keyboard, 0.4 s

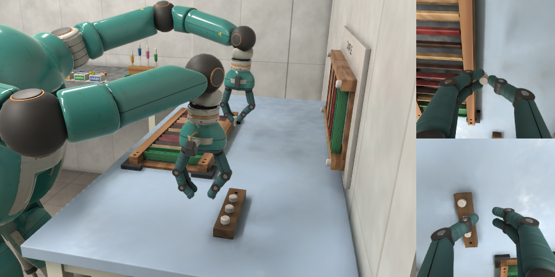R -9 376 706, -2 100 1, -97 -2 24, 24, tips 0 -21 146, 12 20 147, -12 20 147. L 90 364 1156, -5 100 1, 97 5 -24, 5, tips 0 12 144, 12 -10 146, -12 -11 146. Base. Camera 458, 0 35 94, 100 -1 0

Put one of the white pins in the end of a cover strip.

R> d20 f1 w4 j1 x1 L> d4 f1 w95 x5
